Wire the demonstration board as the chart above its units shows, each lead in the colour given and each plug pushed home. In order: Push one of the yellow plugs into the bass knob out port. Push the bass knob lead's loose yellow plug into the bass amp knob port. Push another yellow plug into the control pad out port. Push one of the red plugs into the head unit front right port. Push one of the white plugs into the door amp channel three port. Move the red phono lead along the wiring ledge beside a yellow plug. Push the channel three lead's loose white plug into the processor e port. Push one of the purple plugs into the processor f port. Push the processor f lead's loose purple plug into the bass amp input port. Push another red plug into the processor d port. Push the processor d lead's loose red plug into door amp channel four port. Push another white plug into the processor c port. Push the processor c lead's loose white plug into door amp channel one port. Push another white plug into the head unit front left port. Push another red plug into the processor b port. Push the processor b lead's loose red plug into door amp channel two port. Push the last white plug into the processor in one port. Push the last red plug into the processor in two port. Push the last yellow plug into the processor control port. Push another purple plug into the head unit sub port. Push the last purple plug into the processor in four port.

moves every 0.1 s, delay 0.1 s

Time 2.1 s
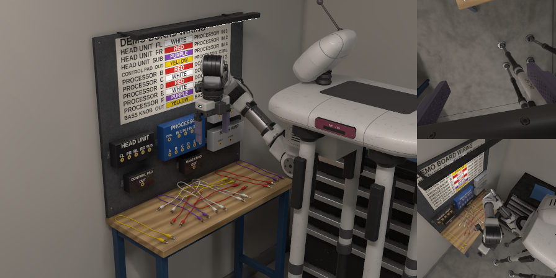C522 R504666664499600501571500570110e523650740

hold
R496503503500502500500
R489508507500505500500
R479516515500509500500
R469524523500513501500
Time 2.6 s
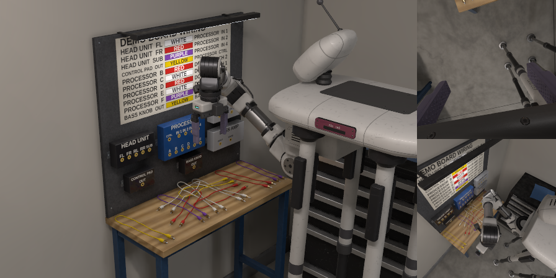C522 R501668666499600501574500567110e523651741

R464531530500515501500
R462536536500517501500
R464538540501517501500
R467539543501517501500
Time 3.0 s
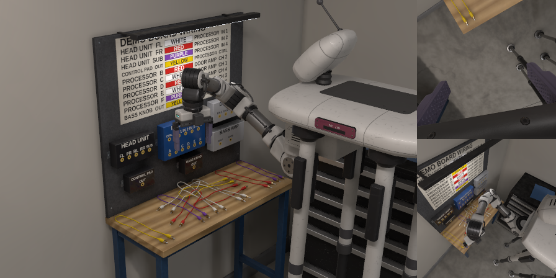C522 R486682679499600501588501548110e525659750

R471540545502516501500
R475540546502516501500e519512522
R479541547502515501500e525504521
R483541549502514501500
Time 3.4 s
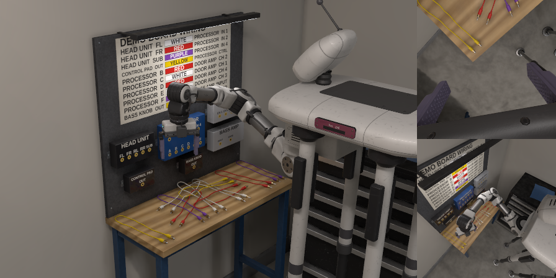C522 R474699698499600504596500526110e531667760

R487542550503514501500
R491543550503513501500
R495544550503513500500
R499544550503512500500
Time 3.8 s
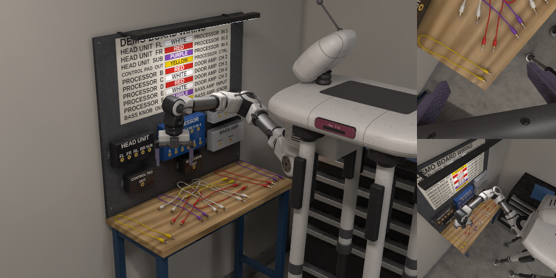C522 R470720722499600508600500505110e542675770

R503544549503512500500
R507545548503511500500
R510545547504511500500
R514545546504510500500
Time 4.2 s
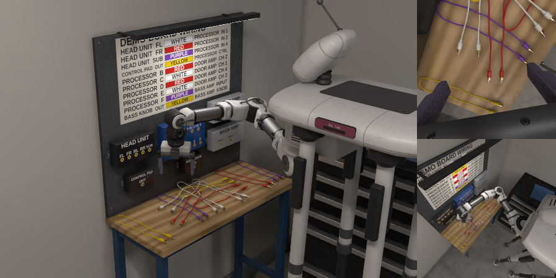C522 R472736740501599512600500490110e549682775

R516543543503509500500
R518540538503508499500
R516532529502506499500
R512523519501504500500
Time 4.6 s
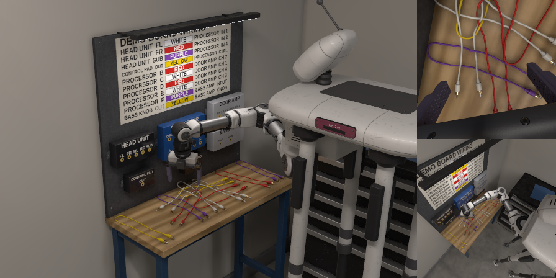C522 R480755758504599516597500477110e561690781

R507513511501502500500
hold
hold
hold
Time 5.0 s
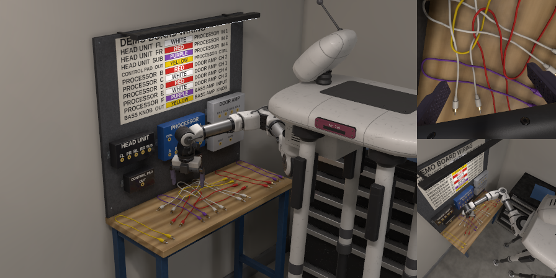C522 R481759761504599517597500475110e564692781

hold
R500499500
R500495500e500496500
R500487500e500488500
R500478500e500481500
R500473500e500476500
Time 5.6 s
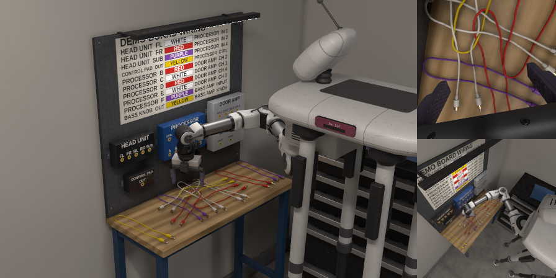C522 R481755761504599517597500475110e564687781

R500474500e500476500
R500476501e500476500
R500478500e500477500
R500481500e499479500
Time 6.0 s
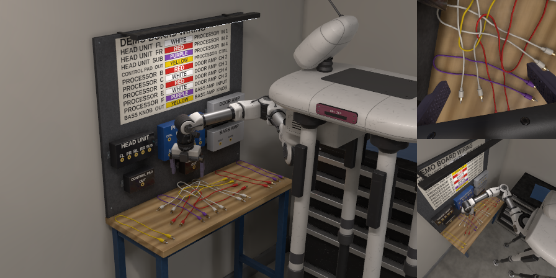C522 R481745761504599517597500475110e564679781

R500488500e499485500
hold
hold
hold
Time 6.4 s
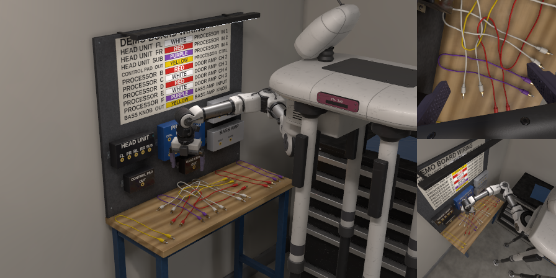C522 R481740761504598517597500475110e564673781

hold
hold
R505503506500501500460
R512507514500501500460
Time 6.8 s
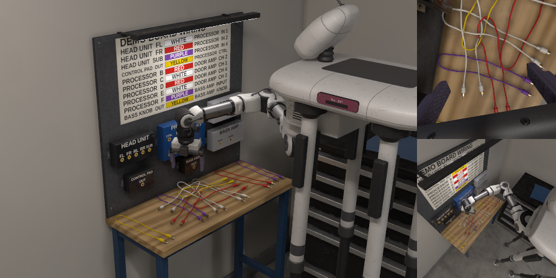C522 R481740761504598517597500475110e564673781

R520512525501503500460
R527516534503505501500
R532520541505510502500
R536522545507515502460
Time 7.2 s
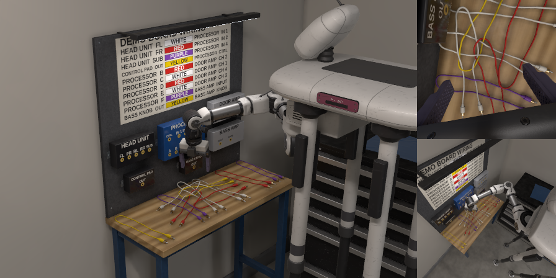C522 R491745772504598519595502469091e573675783

R537523547509518502460
R537523548510520502460e532508500
R538523548511521501470e527510498
R538523546511522500500e522510499
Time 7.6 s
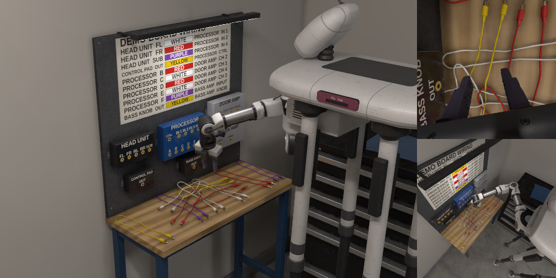C522 R506755792508595530583510446034e588677783

R536521542511521499500
R531516537510519499500
R523514527507514499500
R515508518505509500500
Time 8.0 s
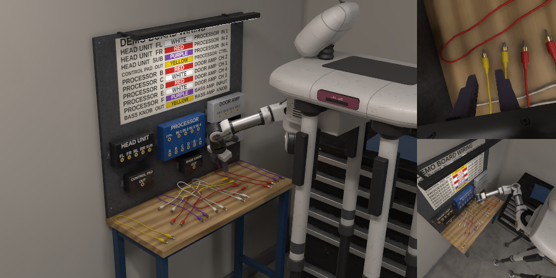C522 R522764810520590540564519425025e595681782

R508503509503505500500
hold
hold
hold
R499504500
